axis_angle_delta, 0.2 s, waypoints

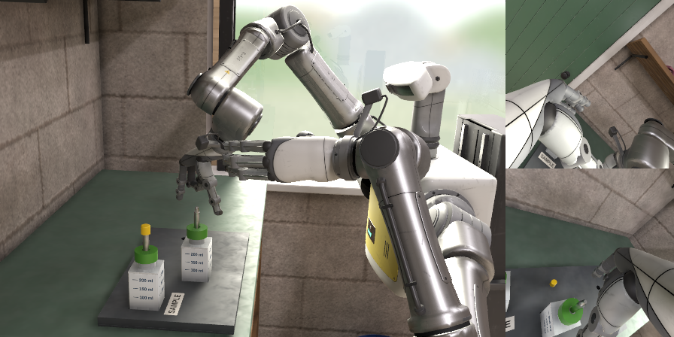R 536 -1 1052, 0 0 -100, 60 -80 0, 73, tips 9 -10 133, 17 111 135, 7 47 83, -11 44 71. L 432 243 1239, 32 -94 -14, -94 -34 9, 104, tips 9 10 133, 25 -112 135, 7 -113 135, -11 -113 131. Camera 552 1123 1466, -11 -95 -29, -99 11 3

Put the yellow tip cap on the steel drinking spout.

right position: 0.1 -0.1 0.2; rotation: 0.62 -0.62 0.48 0.5; gripper: 6.9; thumb: 0.0 0.4 0.0; index: 0.0 -0.2 0.0; middle: 0.0 0.0 -0.3; ring: 0.0 0.0 0.0
left position: 0.0 0.0 0.0; rotation: 0.71 -0.70 0.02 0.1
